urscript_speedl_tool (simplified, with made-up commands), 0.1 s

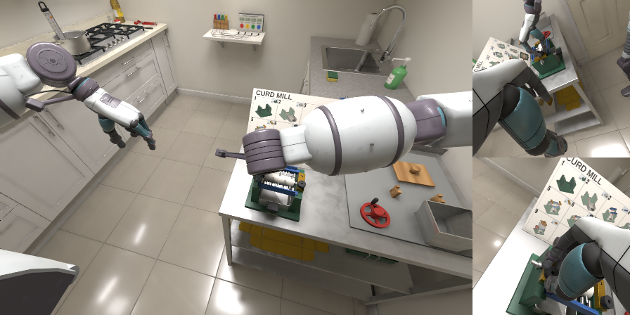R 73 511 385, -1 100 0, 33 1 94, 12, tips 17 42 152, 34 72 155, 9 77 154. L -308 414 422, 0 100 1, -100 0 7, 50, tips 21 -9 153, 21 -106 155, 9 -54 92. Base. Camera 1546, 0 75 66, 100 0 0

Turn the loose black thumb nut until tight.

right: speedl(in_tool([0.004, -0.001, 0.000, 0.02, -0.01, 0.84]), a=5)
right: rq_move(255)
right: set_thumb([0.000, 0.000, 0.000])
right: set_index([0.000, 0.000, 0.000])
right: set_middle([0.000, 0.000, 0.000])
left: speedl(in_tool([0.000, 0.000, 0.000, 0.00, 0.00, 0.00]), a=5)
left: rq_move(147)
left: set_thumb([0.000, 0.000, 0.000])
left: set_index([0.000, 0.000, 0.000])
left: set_middle([0.000, 0.000, 0.000])
set_base([0.000, 0.000, 0.00])
